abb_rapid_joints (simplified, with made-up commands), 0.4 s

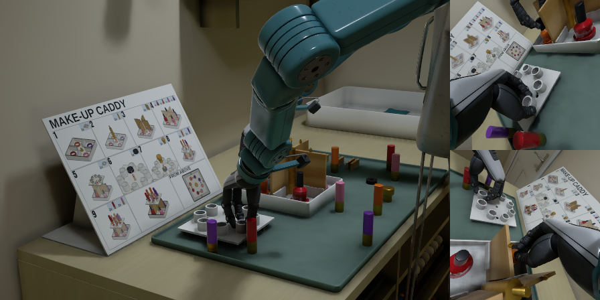R joints 72 3 -114 58 70 -23 23, 508 52 95, -1 1 -100, 65 76 0, 8, tips 15 34 125, 24 56 126, 6 59 125. L joints 63 51 -113 92 9 -24 79, 433 260 43, 0 0 -100, -92 38 0, 19, tips 15 -28 124, 24 -62 125, 6 -62 125. Torso joints 469. Base. Camera -208 1301 562, 52 -80 -28, -84 -54 -2
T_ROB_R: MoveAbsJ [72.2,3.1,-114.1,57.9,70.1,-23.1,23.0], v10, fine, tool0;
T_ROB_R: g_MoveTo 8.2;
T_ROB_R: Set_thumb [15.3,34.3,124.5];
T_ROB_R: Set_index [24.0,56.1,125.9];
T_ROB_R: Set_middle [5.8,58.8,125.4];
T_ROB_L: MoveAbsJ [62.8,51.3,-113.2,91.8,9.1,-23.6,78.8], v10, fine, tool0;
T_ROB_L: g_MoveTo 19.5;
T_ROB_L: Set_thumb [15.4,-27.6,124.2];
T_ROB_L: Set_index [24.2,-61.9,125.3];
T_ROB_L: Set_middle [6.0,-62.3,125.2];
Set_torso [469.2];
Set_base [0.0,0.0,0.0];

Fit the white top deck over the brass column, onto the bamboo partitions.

T_ROB_R: MoveAbsJ [71.6,2.7,-114.1,56.9,70.5,-22.7,22.2], v20, fine, tool0;
T_ROB_R: g_MoveTo 8.5;
T_ROB_R: Set_thumb [15.3,33.2,124.5];
T_ROB_R: Set_index [24.0,57.3,125.9];
T_ROB_R: Set_middle [5.8,59.7,125.4];
T_ROB_L: MoveAbsJ [62.9,51.4,-113.3,92.0,9.2,-23.6,78.8], v10, fine, tool0;
T_ROB_L: g_MoveTo 3.9;
T_ROB_L: Set_thumb [16.4,-45.1,119.1];
T_ROB_L: Set_index [22.2,-52.9,122.3];
T_ROB_L: Set_middle [6.1,-53.3,122.1];
